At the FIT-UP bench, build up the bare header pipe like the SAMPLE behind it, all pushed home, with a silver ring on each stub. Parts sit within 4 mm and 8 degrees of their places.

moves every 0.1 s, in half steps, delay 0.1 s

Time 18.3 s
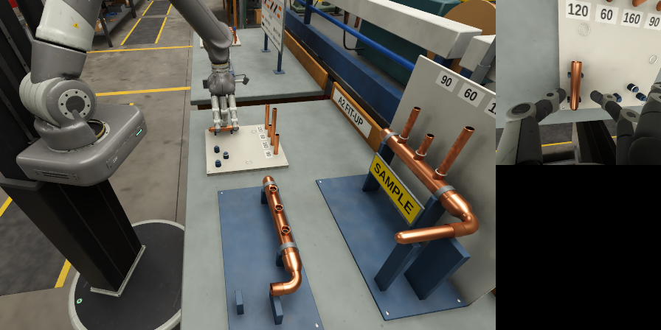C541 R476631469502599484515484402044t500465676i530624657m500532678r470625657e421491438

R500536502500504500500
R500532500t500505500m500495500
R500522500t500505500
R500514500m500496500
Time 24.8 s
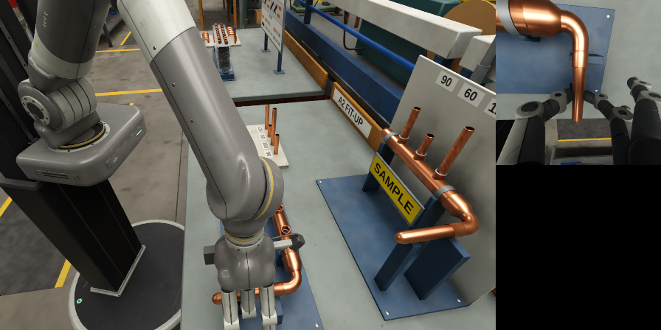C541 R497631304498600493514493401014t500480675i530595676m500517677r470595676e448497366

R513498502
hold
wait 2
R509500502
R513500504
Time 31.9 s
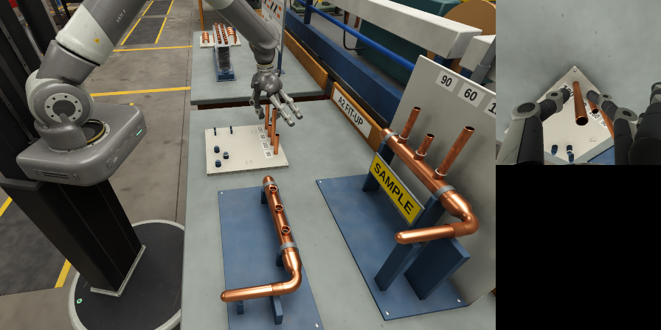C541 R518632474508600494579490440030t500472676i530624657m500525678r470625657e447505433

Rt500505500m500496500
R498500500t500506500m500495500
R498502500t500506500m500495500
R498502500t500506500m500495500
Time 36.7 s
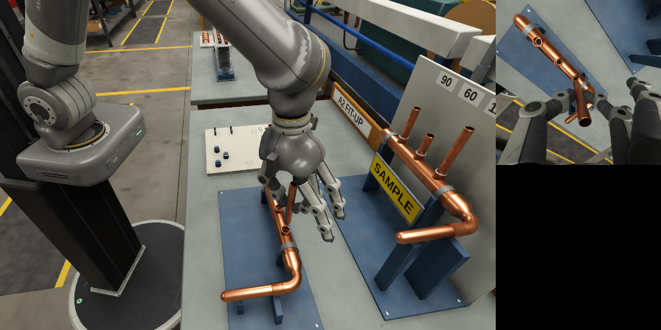C541 R520603337508600495579491440009t500484675i530594677m500516677r470596676e437486380

R500514500
R498504500
hold
hold
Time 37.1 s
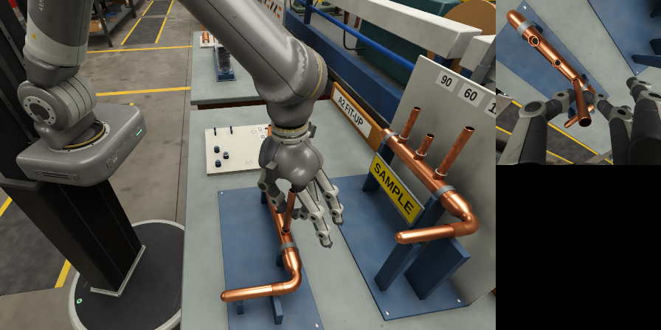C541 R520606337508600495579490440009t500484675i530594677m500516677r470596676e439487380

R498504502498500498500
R496508503495500497500
R496508503
R498508500
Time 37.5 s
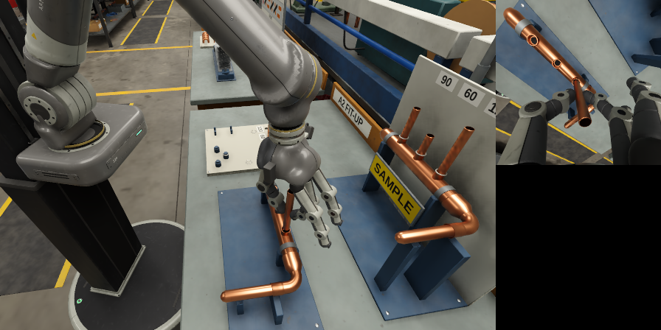C541 R519608338509599493579488440009t500484675i530594677m500516677r470596676e438487381

R500512500
R500514500
R500514500
R500516500
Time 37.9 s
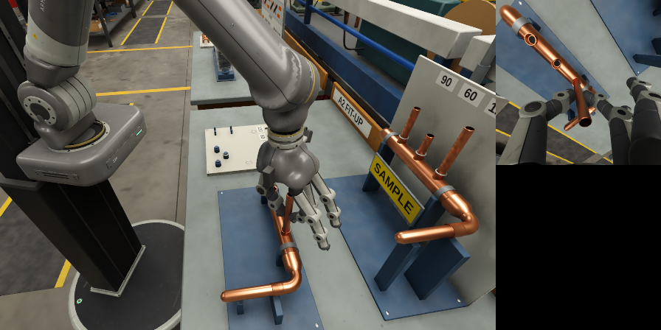C541 R519610337510599492579488440009t500484675i530594677m500516677r470596676e439488381

R500520500
R500522500
R500518500t500526486m500457474r500499500
hold
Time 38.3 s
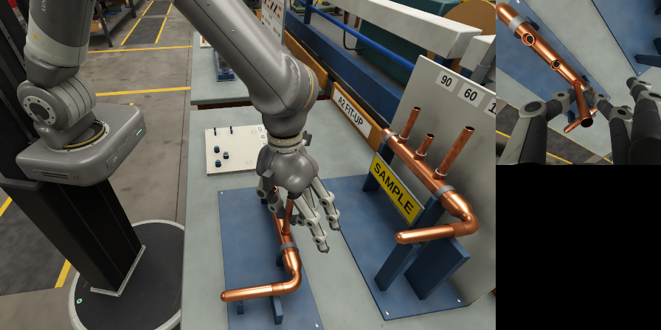C541 R519612337510599492579487440008t500485674i530594677m500517677r470596676e440488380

R500508500t500527486m500458475r500499500
R500502500
R500500500
hold
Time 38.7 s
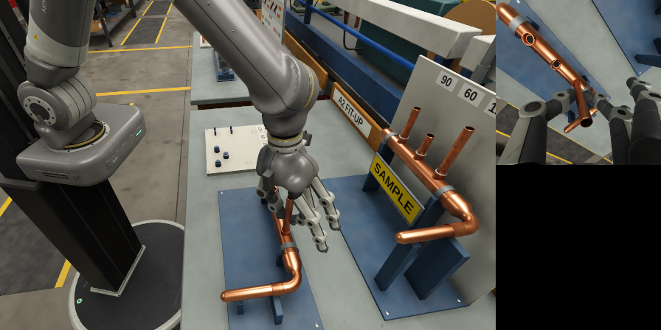C541 R519612337510599493579488440008t500485675i530594677m500516677r470594676e440488380

hold
R500502500t500514494m500477490
R500504500t500501500m500499500
Rt500499500m500501500
R500502500t500497500m500502500
R500492500t500496500m500502500
R500474500t500491500i500509496m500506500r500509496
R500446500500498500500t500491500i500519490m500507500r500519490
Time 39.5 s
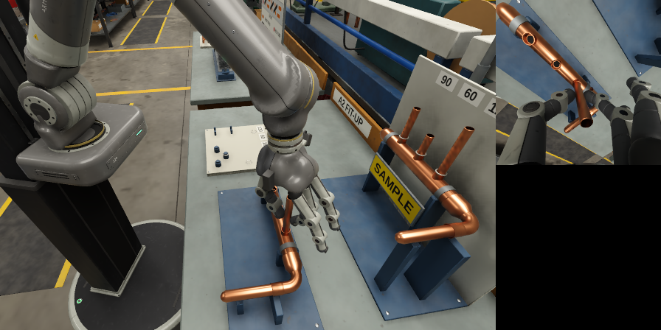C541 R519611338509599493579488440015t500481675i530594677m500520678r470594676e440488380

R500424502500496500500i500519489m500504500r500522486
R499406506500494502500t500496501i500515490r500518487
R501402514498494502500i500511491r500512490
R500422533498494502500i500510492r500508494
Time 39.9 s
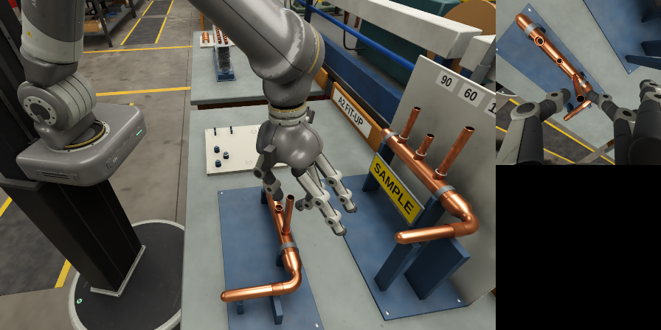C541 R519596338510599493581488442029t500473675i530614666m500525678r470616664e433484382

R500448553500494502500i500507494
R502478575500492502500i500504496r500502498
R502502591498490502500
R500514604498490502500r500501499
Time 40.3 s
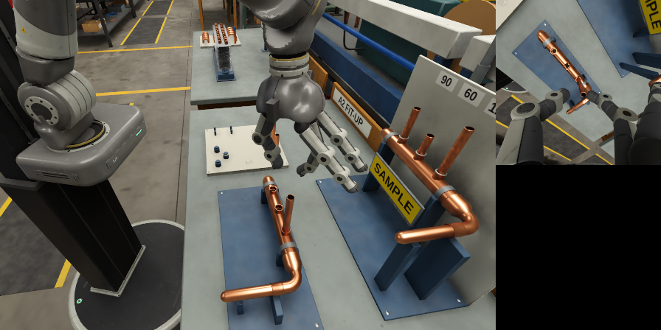C541 R519583349509599493584488447030t500472676i530623658m500525678r470624657e426480386

R501516608498490500500i500501499r500503497
R501518608498488500500r500503497
R501520610498488502500r500504496
R501518610498488502500r500503497
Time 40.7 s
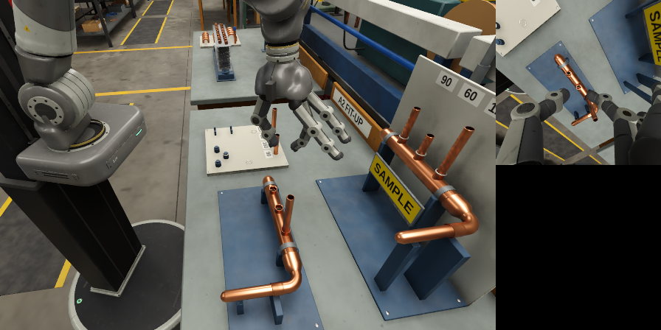C541 R520587372509599491588488454030t500472676i530624657m500525678r470621660e423479392

R499518608500488502500r500503497
R499518608500486502500
R501518608498486500500
R503518609498486500500r500503497
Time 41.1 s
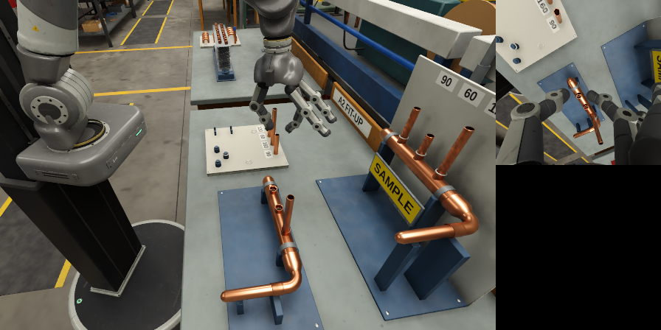C541 R519591396508599491592489463030t500472676i530624657m500525678r470619662e425480397

R501516610500488502500
R501518608500488502500r500503497
R501518610500488500500r500507494e519516543
R499518610500488500500
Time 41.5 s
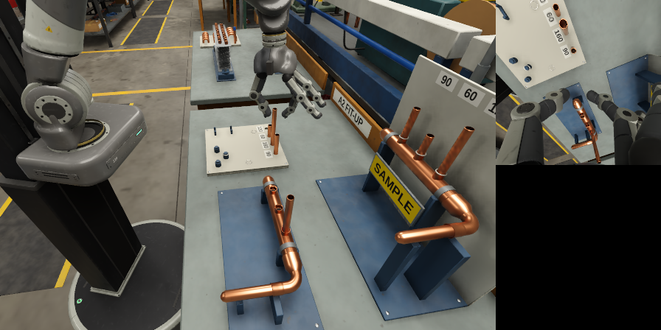C541 R520595420508599491595489472030t500472676i530624657m500525678r470617663e429482404

R499518610500488500500r500508493
R500520606498490500500r500503497
R501524602498490500500
R501540587500492502500
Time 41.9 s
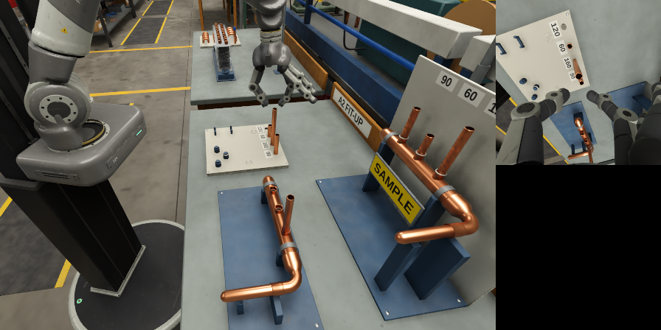C541 R520599444509599490597489480030t500472676i530624657m500525678r470625657e434487414

R500558565500492500500
R501580538502494500500
R500598522502494500500
R499604506
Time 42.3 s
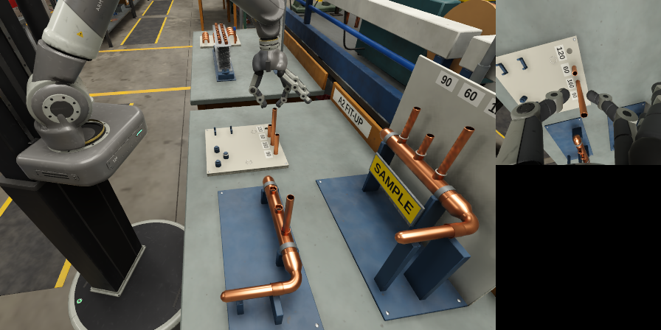C541 R520611460508599490599490486030t500472676i530624657m500525678r470625657e441494423

R498596500
R500574498
R500552498
R500526498
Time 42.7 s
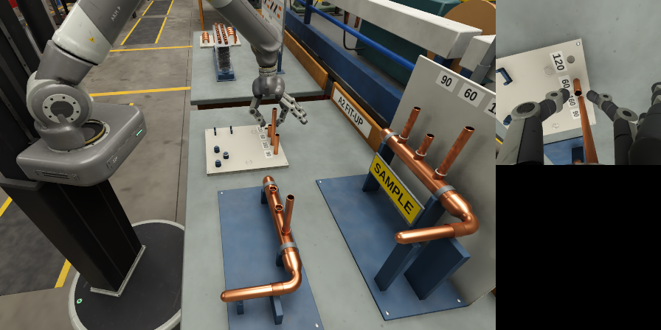C541 R520632461508599490599491488030t500472676i530624657m500525678r470625657e448502428

hold
hold
hold
hold
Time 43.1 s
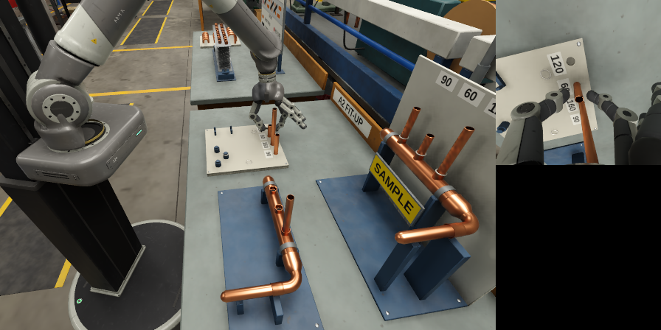C541 R520635461509599490599490488030t500472676i530624657m500525678r470625657e449503429

R500500500t500505500m500495500
R500502502
Rt500506500m500495500
Rt500505500m500495500
Rt500505500m500495500
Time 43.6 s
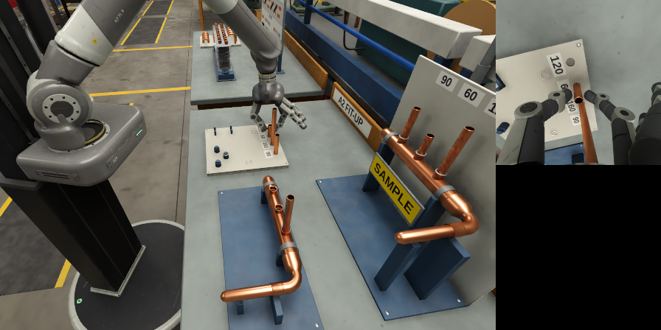C541 R520635461509599490599490488020t500477676i530624657m500520678r470625657e449504429

Rt500505500m500495500
Rt500505500m500495500
Rt500505498i500500501m500492497r500499501
Rt500515493i500497503m500476488r500494505
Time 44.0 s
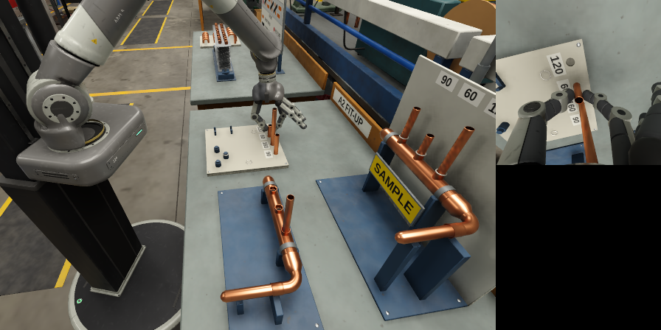C541 R520635461509599490599490488012t500481676i530624657m500517679r470625657e449504429

Rt500525487i500493506m500462478r500493506
Rt500528485i500493506m500459475r500492506
Ri500492506m500458475r500492506
Rt500527486i500492506r500492506
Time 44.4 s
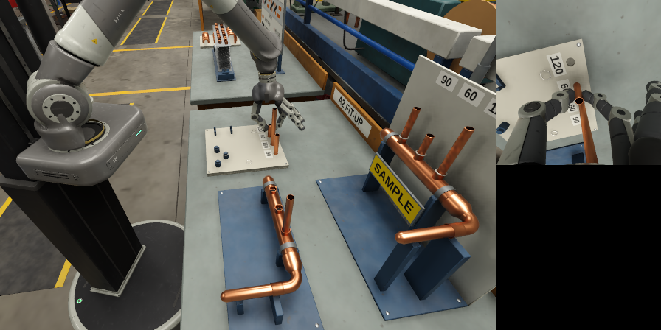C541 R520635461509599490599490488009t500483675i530618662m500515677r470617663e449504429

R500492500i500492506r500492505
R500486500i500492505r500492505
R500480500i500492505r500492505
R500474498i500492505r500492505
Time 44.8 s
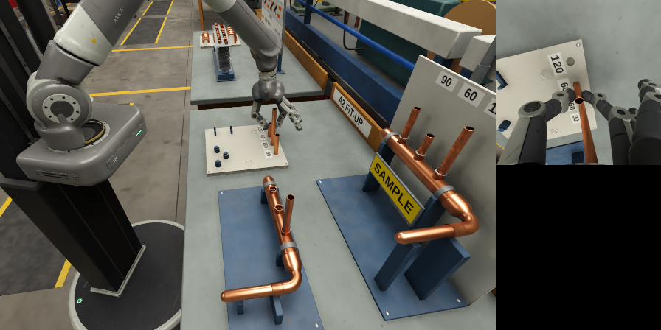C541 R520633461509599491599490488009t500483675i530608669m500515677r470607670e448503428

R500460500i500492505r500492505
R500444500i500493504r500493503
R500424500
R500406498
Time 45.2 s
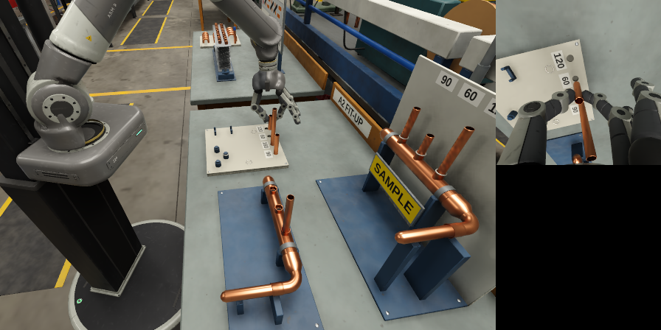C541 R520623461509599491599490488009t500483675i530599675m500515677r470597675e445499426

R497396493i500498500r500498501
R493396485
R486408470i500498501
R480424451
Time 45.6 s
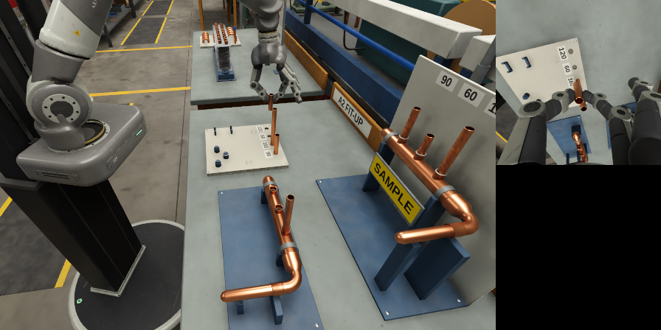C541 R519601459509599491599490488008t500483675i530597675m500515677r470595676e437491421

R470446430
R461466416
R457486406
R457498403
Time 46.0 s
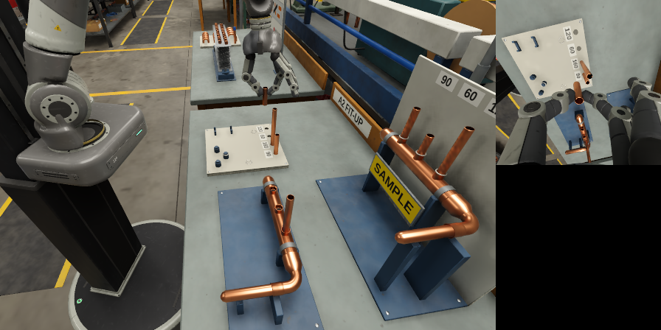C541 R512591443509599491599490488008t500483675i530596676m500515677r470595676e426483411

R458506400
R462510399
R468512398500498502500
R476512397
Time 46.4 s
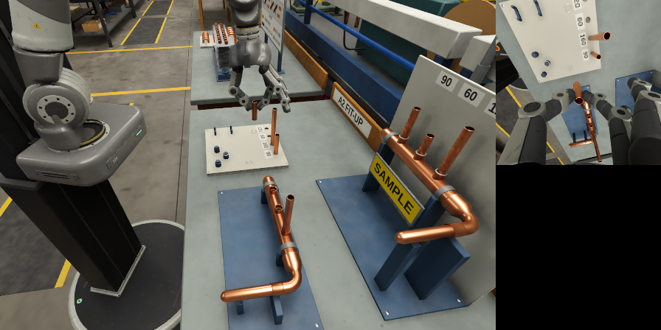C541 R503592421509599491599490488008t500483675i530596676m500515677r470595676e415477402

R488514394
R498514394
R508512395
R517512397
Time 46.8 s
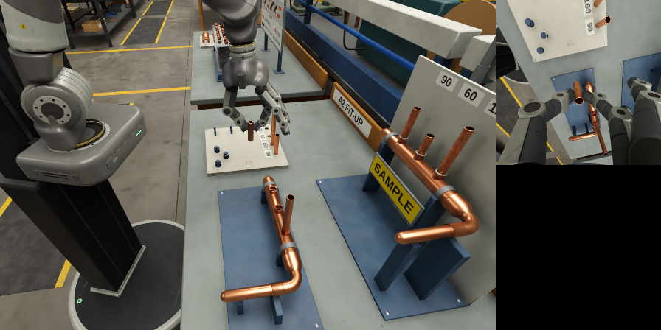C541 R501595398509599492599490489008t500483675i530596676m500515677r470595676e411476396

R527514399
R537514399
R542512402
R542514404500500498500
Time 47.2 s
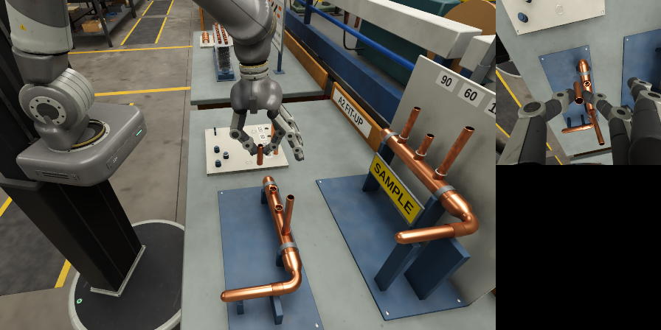C541 R508598375508599492599491489008t500483675i530596676m500515677r470595676e417477393

R541516408
R539518419
R527528442
R516538466
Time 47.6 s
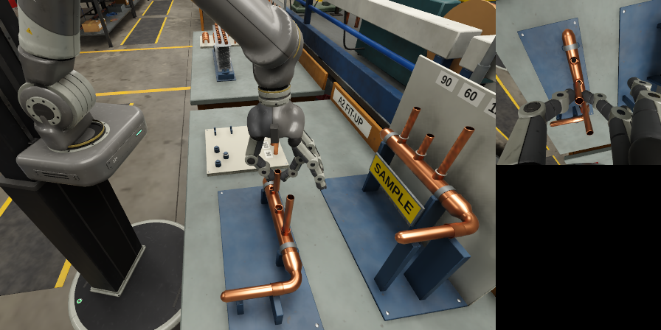C541 R516602357509599492599491489008t500483675i530596676m500515677r470595676e429482388

R508538486
R502530498
R498516500
hold
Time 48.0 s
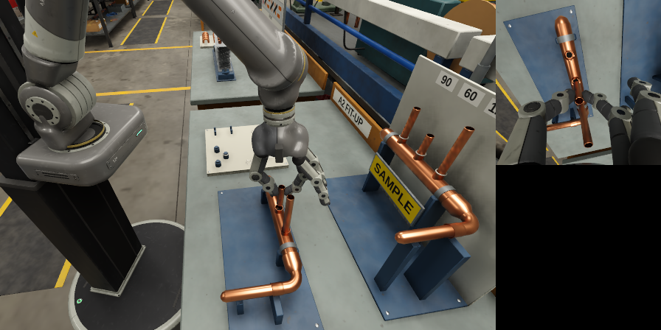C541 R518610354509599492599490489008t500483675i530596676m500515677r470595676e435485386

hold
hold
R500504500
R498508500498500498500
R498512500
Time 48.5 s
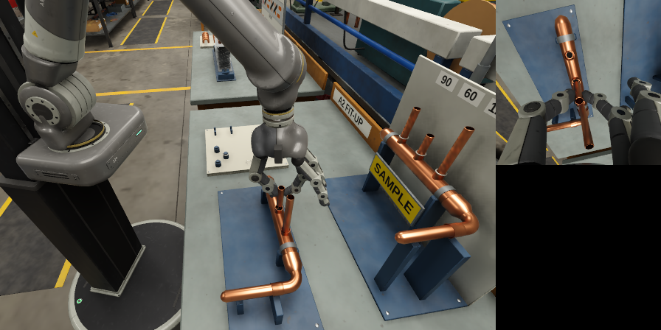C541 R518610354509599491599490489008t500483675i530596676m500515677r470595676e435485386

R500510500
R500512500
R500514500
R500514500
